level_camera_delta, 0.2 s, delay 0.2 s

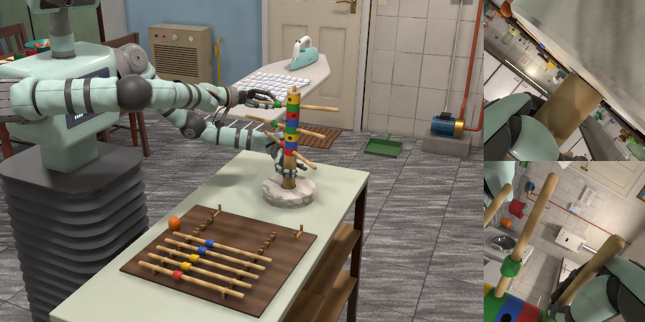R 78 534 1533, 93 29 -24, 30 -21 93, 6, tips 13 30 104, 18 45 105, 3 52 104. L 159 739 1493, 73 0 -68, 68 0 73, 36, tips 13 -15 104, 18 -64 105, 3 -63 105. Base. Camera 1657, -1 42 91, 100 2 0

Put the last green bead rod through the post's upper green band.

R505499498500500499494t501513495i499492496m500497498 L500500500500500500499t500500500i500500500m500500500
